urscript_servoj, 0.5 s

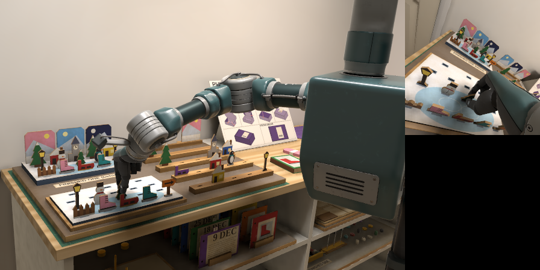R joints 85 11 -100 92 -136 95 -66, 582 53 866, 11 -4 -99, 87 -49 11, 0, tips 16 37 124, 17 55 126, 7 45 63, -11 43 56, -22 42 51. Torso joints 643. Base. Camera -88 752 1280, 51 -82 -27, -84 -54 6
servoj([1.4897, 0.1868, -1.7511, 1.6016, -2.3655, 1.6652, -1.1558])
rq_move(255)
set_thumb([0.016, 0.037, 0.124])
set_index([0.017, 0.055, 0.126])
set_middle([0.007, 0.045, 0.063])
set_ring([-0.011, 0.043, 0.056])
set_little([-0.022, 0.042, 0.051])
set_torso([0.643])
set_base([0.000, 0.000, 0.0000])

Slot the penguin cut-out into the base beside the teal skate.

servoj([1.5459, 0.3463, -1.7373, 1.7717, -2.3357, 1.6813, -1.1745])
rq_move(236)
set_thumb([0.015, 0.031, 0.125])
set_index([0.016, 0.063, 0.126])
set_middle([0.007, 0.044, 0.070])
set_ring([-0.010, 0.041, 0.064])
set_little([-0.022, 0.040, 0.057])
set_base([0.000, 0.000, -0.0001])
